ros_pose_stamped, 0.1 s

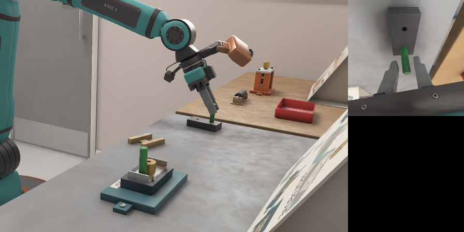R 758 228 61, 49 16 -86, -31 95 0, 29. Camera 1193 -693 307, -50 82 -26, 84 54 8
pose: {position: {x: 0.7578, y: 0.2282, z: 0.0605}, orientation: {x: -0.153, y: 0.951, z: 0.043, w: 0.264}}
gripper: {position: 0.0285}

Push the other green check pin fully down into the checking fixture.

pose: {position: {x: 0.7580, y: 0.2282, z: 0.0604}, orientation: {x: -0.153, y: 0.951, z: 0.043, w: 0.264}}
gripper: {position: 0.0000}
